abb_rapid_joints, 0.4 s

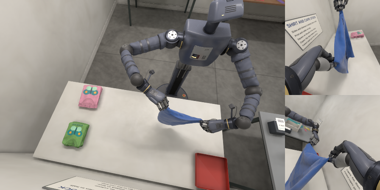R joints 73 68 -58 100 128 -48 -43, 557 -217 572, 27 48 -83, 40 73 55, 0, tips 15 45 122, 21 56 125, 4 55 124, -12 51 122, -28 53 109. L joints 61 32 -51 79 102 -68 -22, 576 65 420, -25 -38 -89, -49 84 -22, 0, tips 16 -42 125, 23 -53 126, 4 -50 125, -12 -47 122, -28 -49 109. Torso joints 901. Base. Camera 843 -304 1298, -41 -7 -91, -17 99 1
T_ROB_R: MoveAbsJ [72.8,67.7,-58.1,99.7,128.1,-47.5,-42.7], vmax, fine, tool0;
T_ROB_R: g_MoveTo 0.0;
T_ROB_R: Set_thumb [15.2,44.9,122.1];
T_ROB_R: Set_index [21.3,55.7,125.3];
T_ROB_R: Set_middle [3.8,54.7,124.1];
T_ROB_R: Set_ring [-12.1,51.1,121.6];
T_ROB_R: Set_little [-28.0,53.2,109.5];
T_ROB_L: MoveAbsJ [60.8,32.5,-51.0,79.4,102.3,-68.4,-22.1], vmax, fine, tool0;
T_ROB_L: g_MoveTo 0.0;
T_ROB_L: Set_thumb [15.5,-41.7,125.4];
T_ROB_L: Set_index [23.0,-52.5,126.4];
T_ROB_L: Set_middle [4.3,-49.6,125.3];
T_ROB_L: Set_ring [-12.5,-47.1,121.7];
T_ROB_L: Set_little [-27.8,-48.8,109.5];
Set_torso [900.7];
Set_base [0.0,0.0,0.0];

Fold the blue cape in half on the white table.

T_ROB_R: MoveAbsJ [72.6,68.0,-58.6,99.0,126.2,-45.8,-41.2], vmax, fine, tool0;
T_ROB_R: Set_thumb [16.7,52.3,119.3];
T_ROB_R: Set_index [20.1,48.7,122.4];
T_ROB_R: Set_middle [4.0,52.8,123.2];
T_ROB_R: Set_ring [-12.1,51.0,121.6];
T_ROB_L: MoveAbsJ [60.9,32.7,-50.6,80.3,100.5,-65.8,-20.0], vmax, fine, tool0;
T_ROB_L: Set_thumb [16.2,-59.5,118.9];
T_ROB_L: Set_index [20.4,-39.9,122.1];
T_ROB_L: Set_middle [4.0,-45.9,123.6];
T_ROB_L: Set_little [-27.7,-48.7,109.5];
Set_base [0.2,0.0,0.0];
